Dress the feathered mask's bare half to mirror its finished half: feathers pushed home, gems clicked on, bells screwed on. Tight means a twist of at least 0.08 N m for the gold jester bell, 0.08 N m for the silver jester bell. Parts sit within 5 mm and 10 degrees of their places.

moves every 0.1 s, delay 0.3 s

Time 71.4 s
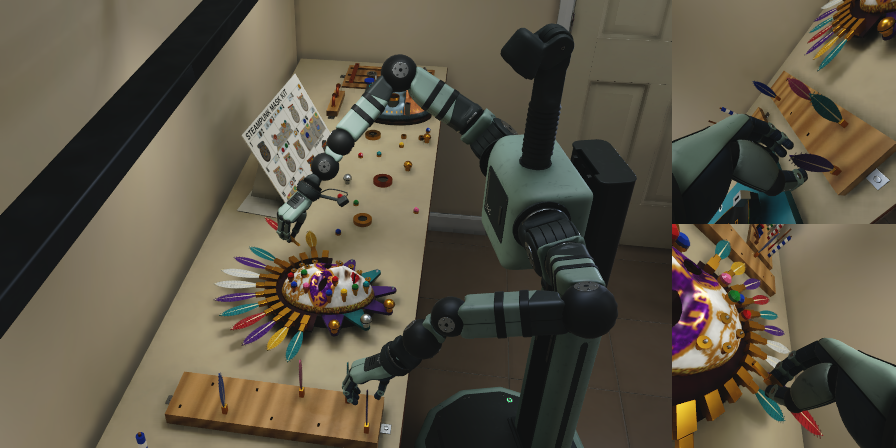C536 R464779621485599501427490432004t513529604i519546605m506546605r492536547e536689670 L511775487500600500599500483027t512481604i518441605m503441605r489441602e600702470

R496530508
R500527503500501500500
R501520501
R501511501500500500500
L502499501
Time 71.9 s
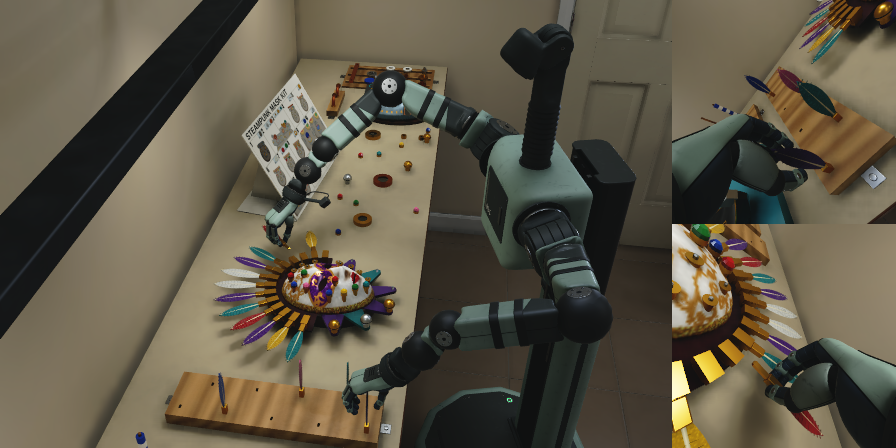C536 R459792630500600496418498443004t513529604i519546605m506546605r492536547e531700671 L511781487500600500599500483027t512481604i518441605m503441605r489441602e599705469

R501500500
Rt501515495i499494498m499489494r500501500
Lt500499500i500501500m500501500r501502500
R502498499500500503500 L502499503t500495500i500504500m500505500r501506500
R503498497500501505500 L502499504
R504498496501501504500 L502499504t500495500i500504500m500505500r500506500
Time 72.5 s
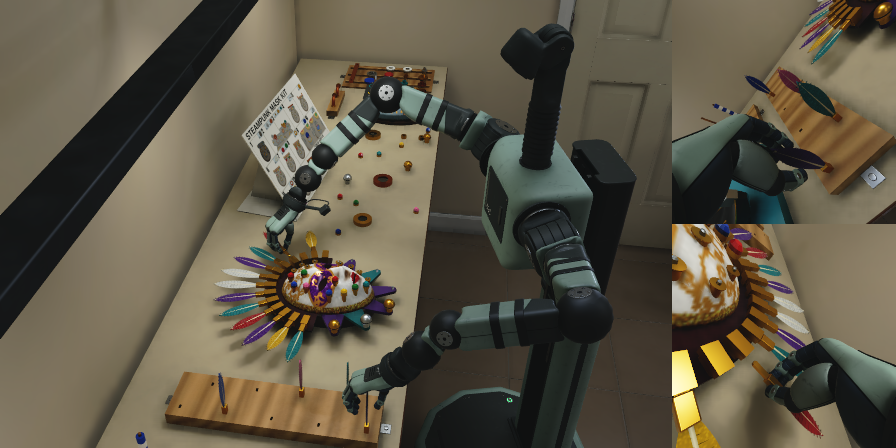C536 R459796630500600496418498443004t513529604i519546605m506546605r492536547e529704671 L511781487500600500599500483027t512481604i518441605m503441605r489441602e599705469

R504499496501501502500 Lt500496500i500505500m500505500r500506500
R504500496 Lt500496500m500505500r500506500
R504500496 L501499500t500496500i500505500m500505500r500506500
R504499496t501517494i499496498 Lt500496500i500505500m500505500r500506499
R501499501500500500500 Lt500496500i500505500m500505500r500506499
